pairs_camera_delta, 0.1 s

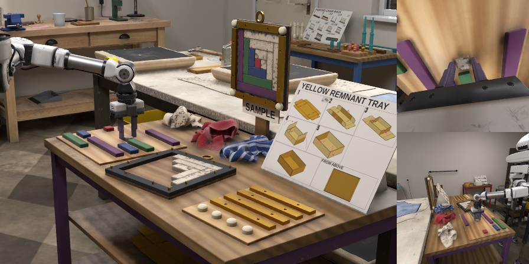R -248 10 2157, 0 96 28, 83 -15 54, 38. Base. Camera 642, 0 -96 -28

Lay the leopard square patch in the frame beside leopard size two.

position x=+0 y=+0 z=+0 grip=-38
